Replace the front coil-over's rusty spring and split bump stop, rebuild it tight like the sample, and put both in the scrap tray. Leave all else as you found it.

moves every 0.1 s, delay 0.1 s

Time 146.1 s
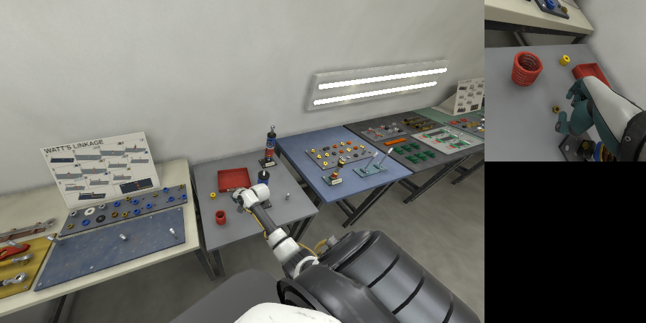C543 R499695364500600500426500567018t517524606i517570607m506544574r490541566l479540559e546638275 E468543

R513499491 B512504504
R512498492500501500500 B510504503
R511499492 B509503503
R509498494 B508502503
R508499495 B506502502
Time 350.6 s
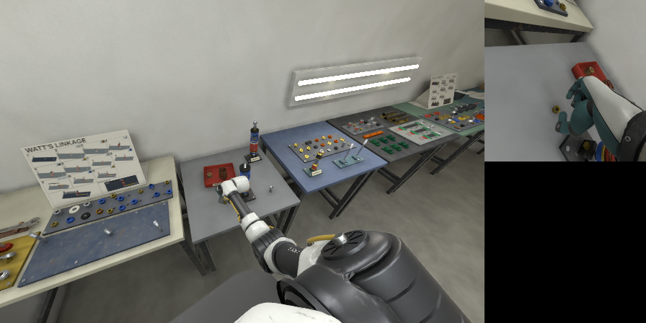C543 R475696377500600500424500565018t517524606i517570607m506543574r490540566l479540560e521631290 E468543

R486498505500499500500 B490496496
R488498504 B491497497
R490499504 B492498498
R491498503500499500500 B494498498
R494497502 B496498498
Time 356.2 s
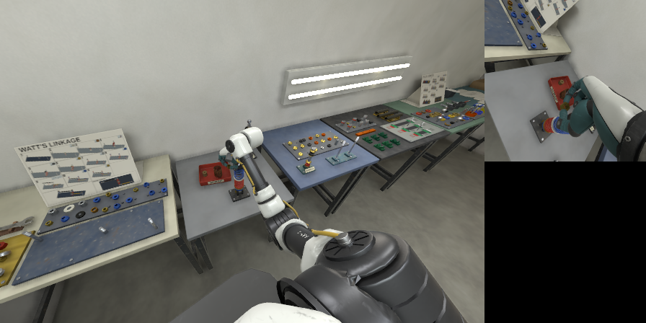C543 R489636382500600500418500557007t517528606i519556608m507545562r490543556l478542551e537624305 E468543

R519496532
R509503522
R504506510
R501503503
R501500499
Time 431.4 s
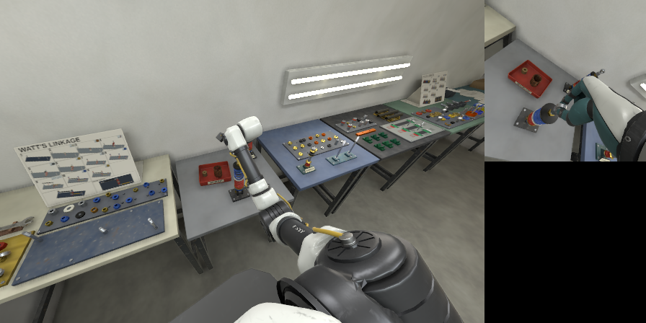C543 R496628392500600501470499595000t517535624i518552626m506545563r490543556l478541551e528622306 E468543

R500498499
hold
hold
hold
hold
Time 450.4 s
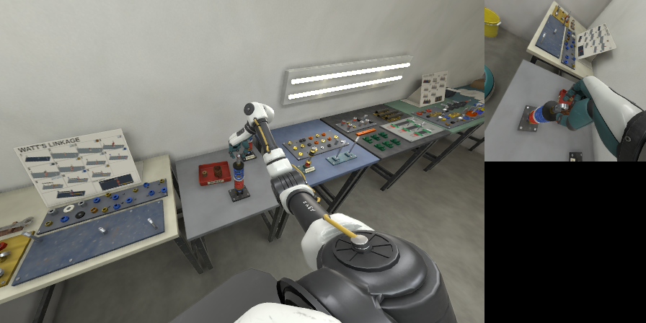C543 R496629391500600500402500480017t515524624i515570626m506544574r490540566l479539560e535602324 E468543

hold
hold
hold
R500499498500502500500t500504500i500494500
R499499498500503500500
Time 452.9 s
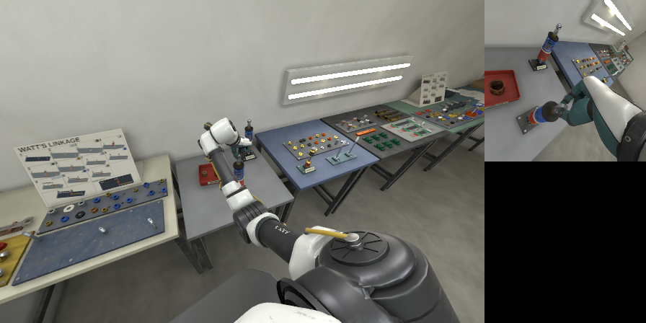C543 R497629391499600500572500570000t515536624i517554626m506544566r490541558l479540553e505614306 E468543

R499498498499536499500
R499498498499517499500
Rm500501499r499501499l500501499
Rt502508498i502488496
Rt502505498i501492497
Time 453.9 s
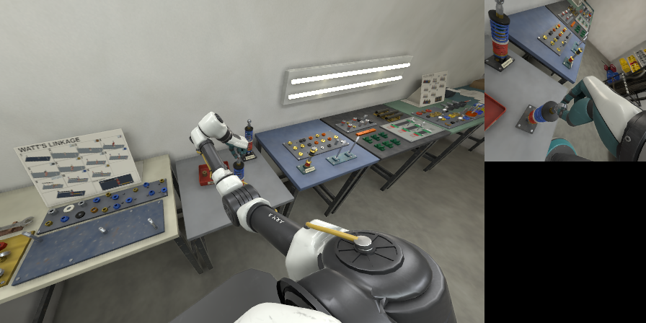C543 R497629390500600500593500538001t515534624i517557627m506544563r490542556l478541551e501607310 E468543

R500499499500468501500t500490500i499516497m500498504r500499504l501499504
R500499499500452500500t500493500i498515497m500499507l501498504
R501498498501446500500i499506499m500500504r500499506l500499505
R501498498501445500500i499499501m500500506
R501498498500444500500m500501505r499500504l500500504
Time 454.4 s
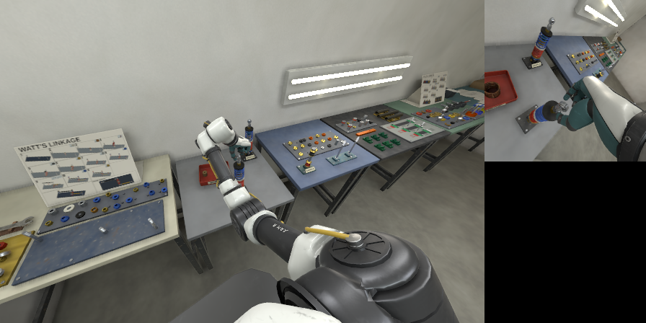C543 R497629391500600500550500586018t515524624i515572624m506543569r491540562l478539556e512620303 E468543

R500498499500444500500m500500502r499500502l500500502
R500498499500444500500m500500502r500500502
R499498499500444500500i500499500m500500502l501500501
R499498498500444500500r500500501
R500498498500444501500
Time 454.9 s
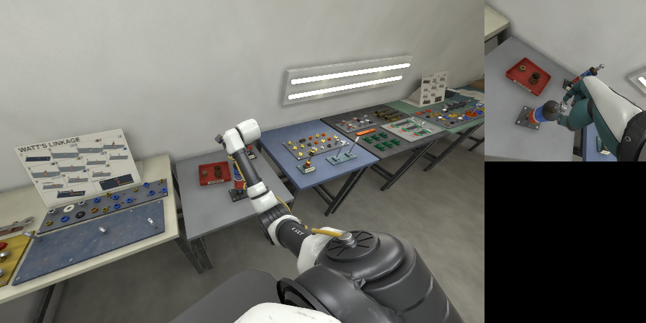C543 R496629391501600500457501590017t515524624i515570625m506543574r490540566l479539559e534622307 E468543

R500498498499445501500
R501498499499444501500
R500498499499444501500
R500498500499446501500
R500497499500449501500
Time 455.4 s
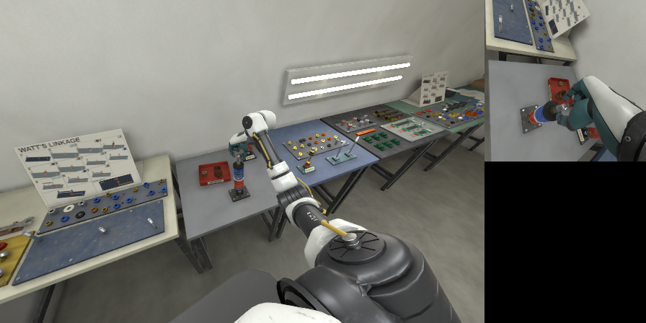C543 R496630390501600500401501516017t515524624i515570625m506543574r490540566l479539560e539608320 E468543

R500497499500455501500
R500497498500471500500
hold
R500498497
hold
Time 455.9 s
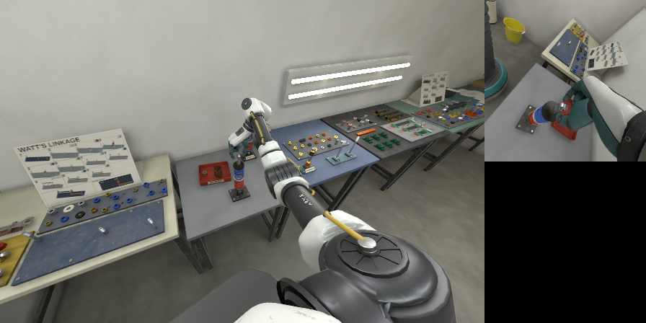C543 R497629390500600500406500465017t515524624i515570625m506543574r490540566l479539560e532598326 E468543

hold
R500498499500501500500t500504500i500495500
R499498499500502500500
R499498498500503500500i500495500
R500499498500504500500t500503500i500495500
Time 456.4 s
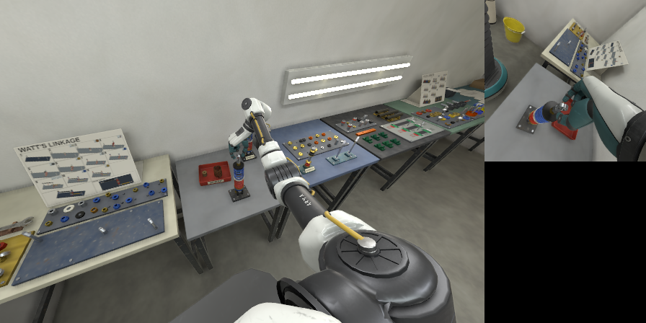C543 R496629390500600500406500467012t515527624i515566625m506543574r490540566l479539560e532599326 E468543

R500498498501504500500t500503500i500495500
R500498498501504500500i501495500
R500498498500516500500t500503500i501495500
R500499499500534500500t500503500i501495500
R500499498500548500500t500503500i500495500
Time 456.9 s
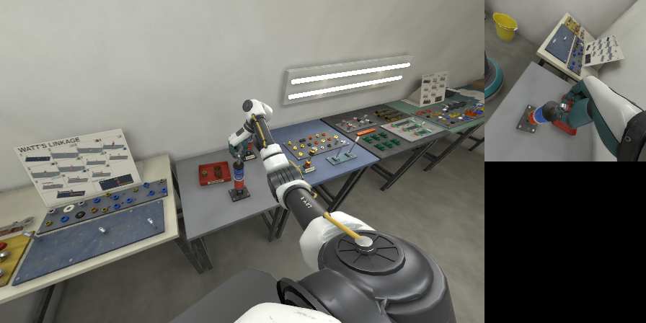C543 R497629390500600500401500484005t515531624i516559626m506543574r490540566l479539560e538605322 E468543

R500498498500553500500t500503501i499500500
R500498498500555500500t500504500
R499499499500555500500t500502499i501494498
R499499499500556500500t501505498i502489497m500500497r500500498l500500498
R499499499500556500500t501509496i502485495r500500497
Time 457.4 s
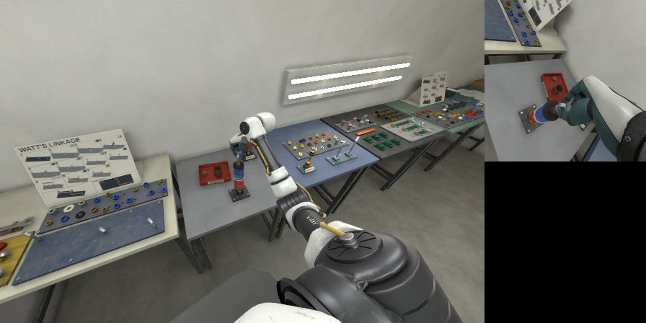C543 R496629391500600500427500569002t515534624i516558626m506543574r490540566l479539560e538620309 E468543

R500499498500556499500i502488496m500500497l501500497
R500498498500555499500t501509497m500500497r500500497
R500498497500555499500m500500497r500500497l501501497
R499498497500555499500m500500497
R499498498499556499500t500508498m500500497r500500497l500500498
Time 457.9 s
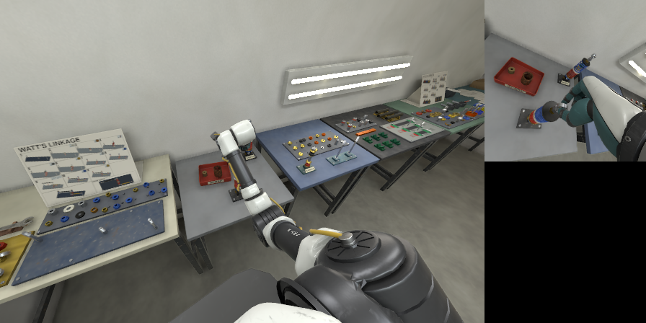C543 R497629391499600500505500600000t516536623i516555625m506543570r490540562l479539556e520623303 E468543

R499498498499555499500m500500497r500500497l500500498
R499498498499555499500
R499498498499556499500i501489496m500500497r500501498l500501498
R499498498499544499500
R499498498500523499500
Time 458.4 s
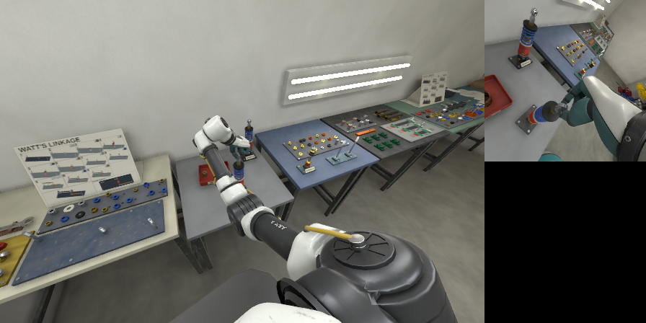C543 R497630391500600500589500546000t515536623i516555625m507544565r490540558l479540553e502608310 E468543

R499498498500507500500t501509497m500501498r500501499l500501499
Rt501505498i501493498
Rt501502499i501496499m500501500r499502499
Rr500501500
R499498498500499500500t500501500i500498499r500500501
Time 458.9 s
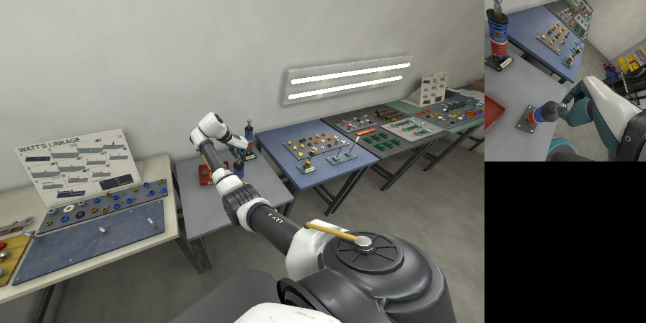C543 R497629391500600500594500535000t516535623i516555626m507545564r490542557l478542551e501607311 E468543

R499498498500497500500t499500500i500501500r500499500
R499498498500496500500t499497500i499503499r500499500
R499498498500493500500t500495500i500504500
R500498499500476501500t500489500i499513499m500498503r500498503l500499501
R500498499500458501500t500492501i499513500m500499503r500499506l501498505
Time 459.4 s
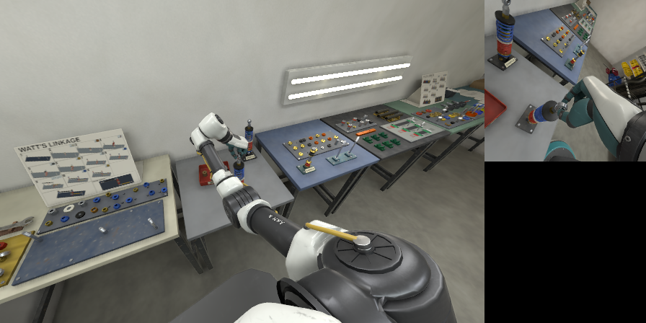C543 R497629391500600499587501549007t515530624i516561625m507545565r490541558l478541552e503610309 E468543

R501499498500447500500i499509500m500497505l500499504
R501498498501445500500m500500507l500499503
R501498499501444500500t500499500i500499500r500500502l500500502
R500498499501444500500i500499500m500500502r500500502
R499498499500444500500m499501502r500500502l500500502
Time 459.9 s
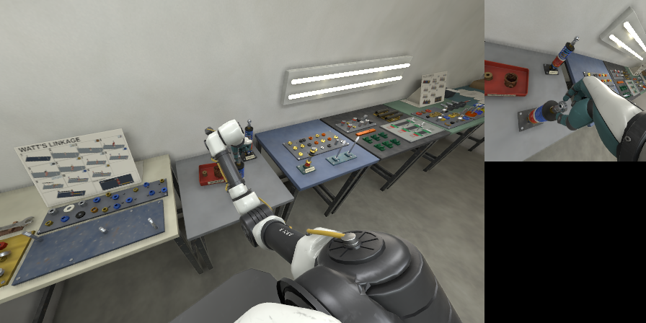C543 R497629391500600500512500599017t515525624i515570625m507543573r490540564l478540557e518623303 E468543

R499498498500444500500r500500502l500500502
R500498498500443500500
R500498498500443500500m500500501
R500498499499444501500l501500501
R500498499499445501500
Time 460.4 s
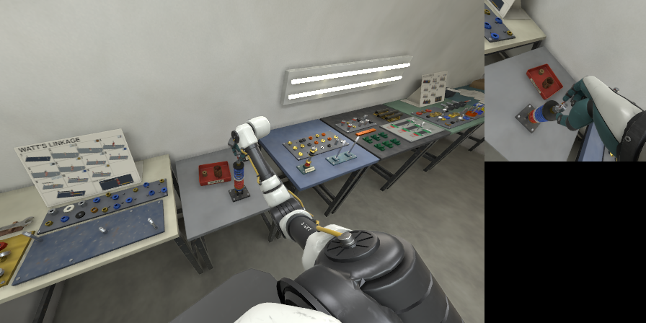C543 R496630391501600500425501566017t515524624i515570625m506543574r490540566l478540559e540619311 E468543

R500498499499444501500
R500498499499445501500l500499500
R500498499499447501500
R500498499500450501500
R499497498500464501500
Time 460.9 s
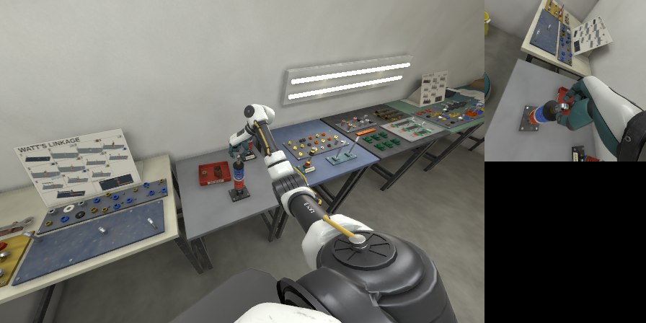C543 R496630391500600500402500480017t515524624i515570625m506543574r490540566l479539559e535602324 E468543

R499497498500483500500
hold
R501498497
hold
hold
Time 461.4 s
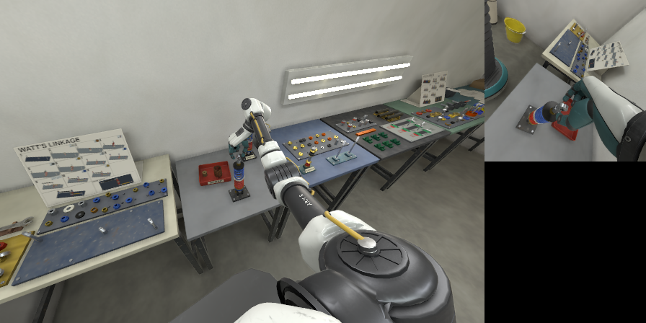C543 R496629390500600500406500465017t515524624i515570625m506543574r490540566l479539559e531598326 E468543

R500498499500502500500t500504500i500496500
R499498499501503500500
R500498499501504500500t500504500i500495500
R500498498500504500500t500504500i500495500
R500498498500504500500i500495500
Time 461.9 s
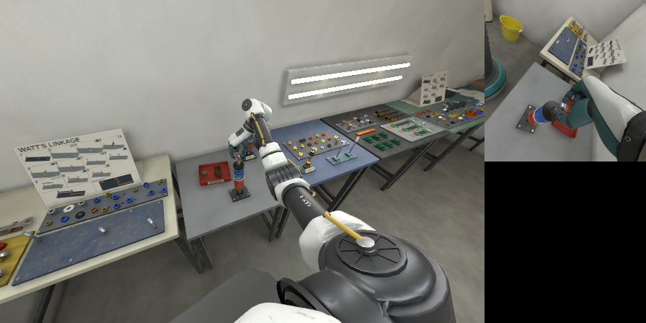C543 R497629391500600500405500470010t515529624i515565625m506543574r490540566l479539559e533599326 E468543

R499498498500506500500t499503500i500495500
R500499499500522500500t500503500i501495500
R500499499500540500500t500504500i501495500
R501499497500552500500t500504500i500495500
R500498497501554500500t500504500i499500500
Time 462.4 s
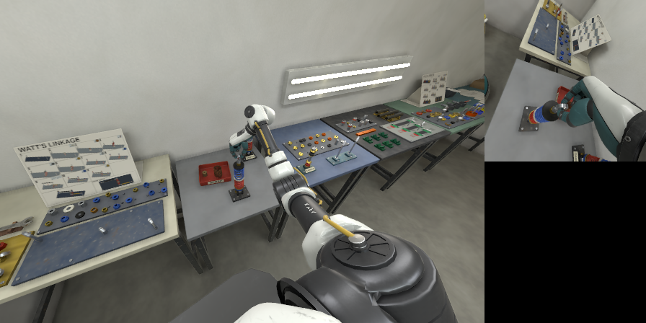C543 R497630391500600500401500517003t515533624i516560626m506543574r490540566l479539559e541610318 E468543

R499498498500555500500t500502499i500495498
R499499499500556500500t501505498i502491497m500500498r500501498l500501499
R499499499500556500500t501509496i502486495m500500497r500500497l501500497
R499498498500556500500i502489496
R499498498500556500500t501509498m500500497r500500497l501501497
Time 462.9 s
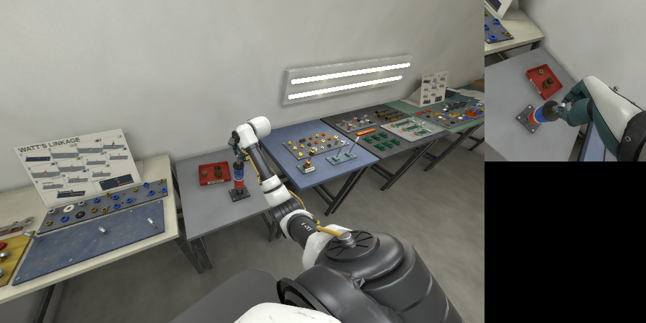C543 R497630391500600500457500590000t515537623i516556625m506543572r490540563l479539557e533622306 E468543

R499498498500556499500m500500497r500500497l501500498
R499498498499555499500m500500497l500500498
R499498498499555499500t500508497m500500497r500500497l500500498
R499498499499556499500t500508497i501491497m500500497l500500498
R499498499499555499500
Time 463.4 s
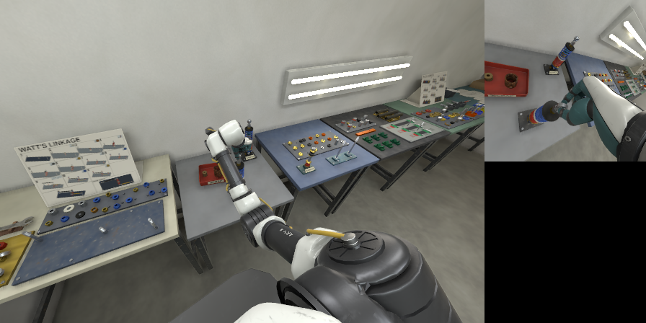C543 R497630391499600500548501587000t515537623i516555624m506544568r491540559l479540554e511619303 E468543

R499498498499556499500m500500497r499501498l500501498
R499498498500553499500
R499497498500536499500
R499497498500516499500t501509497m500501498r500501499l500501499
Rt501507498i501493498m500501498r500501499
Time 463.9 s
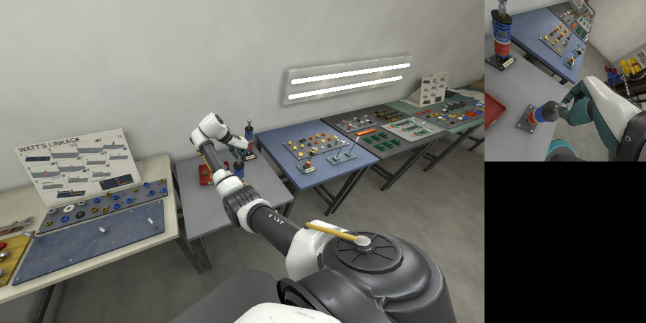C543 R497630390500600500594500535000t515537623i516555625m506544565r490541557l479541552e501607310 E468543

Rt501504499i500497499
Rt501502500i500498500m500500501r500501500l500500501
Rt501503499r500501501
Rm500499503r500500502l501499502
R499498499
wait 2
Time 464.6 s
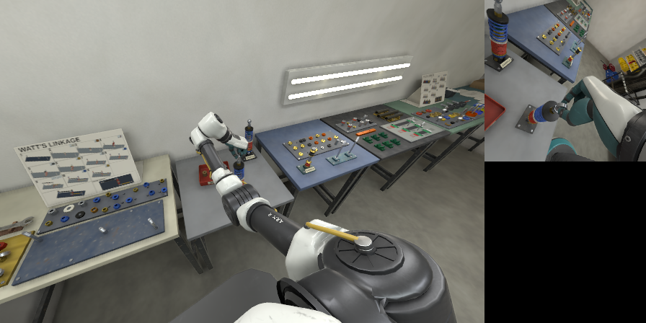C543 R497630391500600500594500535000t515536624i516557626m506544566r490542559l479540553e501606311 E468543

R499498499500499501500t500502500
R499498499500497501500t500501500i500499500
R499498498500496500500t500499500i500501500
R499498498500493500500t500497500i499503500
R499499499500476500500t500495500i499505500
R500499499500458500500t500489500i499513499m500500502r500500502l500500502
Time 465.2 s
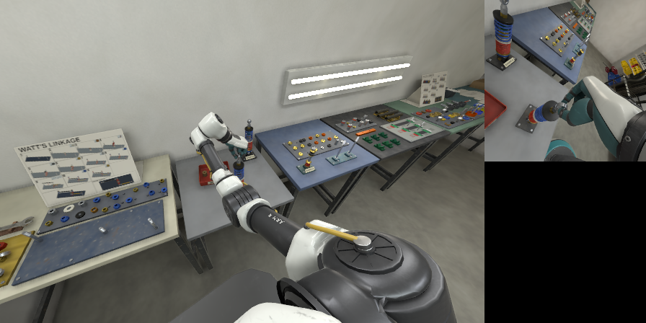C543 R496629391500600499590501543002t515535624i516559626m506544566r490542559l479540553e502610309 E468543

R501499498501447500500t500491500i499514499m500498504r500498503l500499504
R501498498501445500500i500511499m500498504r500498504
R501498499500444500500i500502500m500499504r500498503l500499504
R500498499500444500500m500501504r500500502l500500502
R499498499500444500500i500497501r500500502l500500502
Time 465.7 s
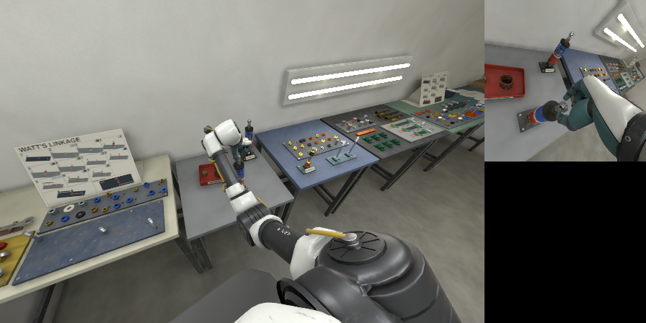C543 R497630391500600499522501598017t515525624i515572625m506542571r490539563l478539558e518622303 E468543

R499498498500444500500
R500498498500444501500r500500502
R500498498500444501500
R500498498500444501500r500501501
R500498499499444500500
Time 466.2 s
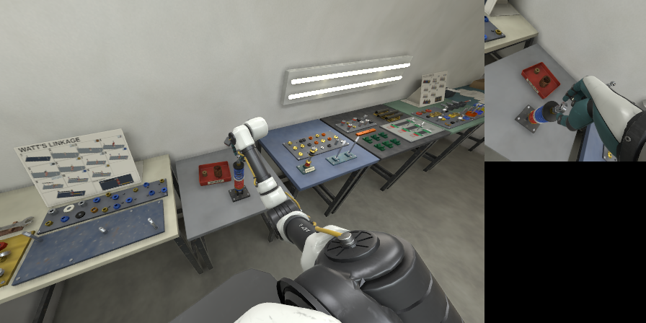C543 R496630391501600500431500573017t515525624i515570626m507543574r490540566l478539559e540619311 E468543

R500498499499445500500
R500498499499444501500
R500498499499447501500
R500498499500451501500
R499497498500465501500
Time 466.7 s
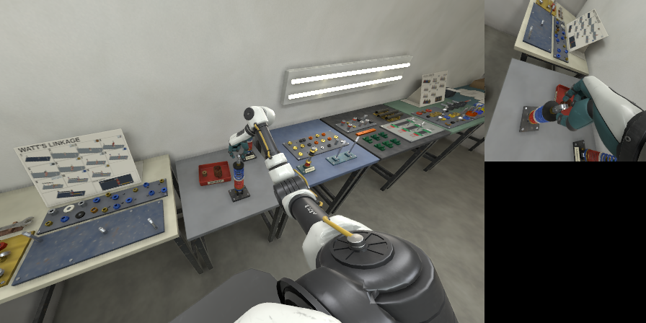C543 R496630391500600500401500488017t515525624i515570626m507543574r490540566l478539559e534602324 E468543

R500497498500483500500
hold
hold
hold
R500498498
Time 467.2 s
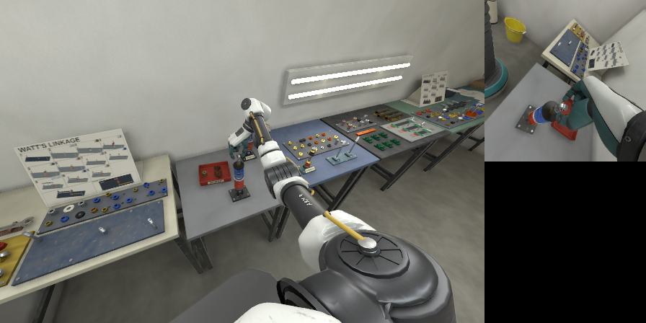C543 R496630391500600500406500465017t515525624i515570626m507543574r490540566l478539559e531598326 E468543

Ri500496500
R499498498500501500500t500503501i500493500
R499498498500503500500
R500498498500504500500t500504500i500493499
R500498498500504500500t500505500i501493500
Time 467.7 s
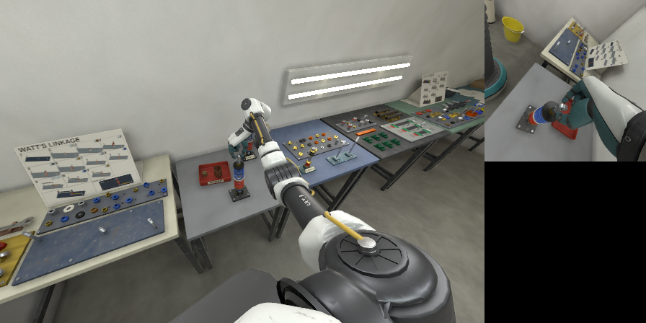C543 R496630390500600500405500468011t515527625i515563626m507543574r490540566l478539559e532599326 E468543

R500498498501504500500t500505500i501494500
R500498498501504500500t500504500i501495500
R500499498500517500500t500505500i501494500
R500499499500535500500t500505500i500498500
R500499498500549500500t500501500i500497499
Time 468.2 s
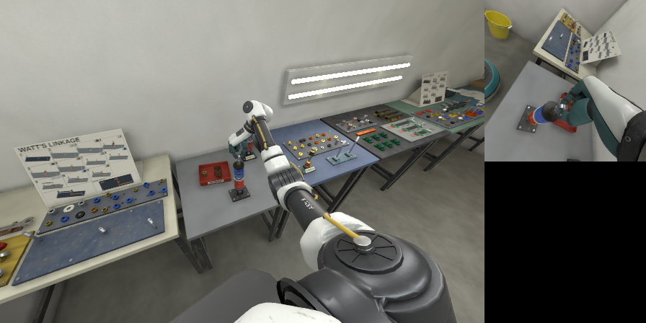C543 R496629391500600500400500493002t515533625i516556627m507543574r490540566l478539559e538605322 E468543

R500499498500554500500t501505498i501493497
R499499498500555500500t501508497i502488496m500500497r500500497l501500497
R499499499500556500500t501511496i502486495
R499499498501556500500t501509497m500500497r500500497
R499498498501556500500t501510497m500500497r500500497l501501498
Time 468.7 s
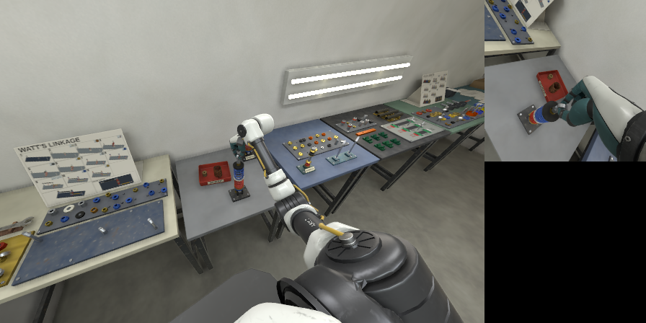C543 R496630391500600500436500577000t515536624i516554626m507543571r490540563l479539557e538620309 E468543

R499498497500556499500m500500497r500500497l501501498
R499498497500556499500m500500497l500500498
R499498498500556499500m500500497r500500497l500500498
R499498498500555499500
R499498497499555499500m500500497r500501497l500501498
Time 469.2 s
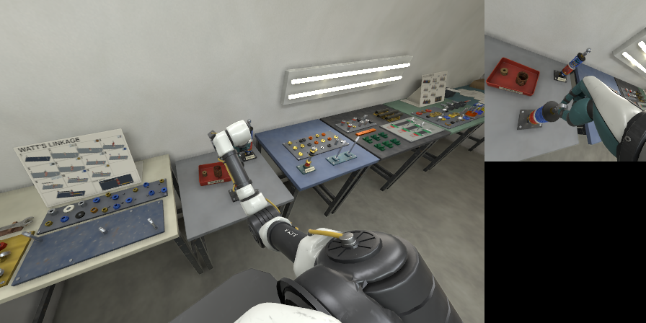C543 R497630391499600500526500597000t515536624i516555626m507544567r490540559l479540554e515622302 E468543

R499498497499556499500
R498498498499556499500
R498498498500556499500m500501498r499501499l500501499
R498498497500542499500
R498498497500522499500
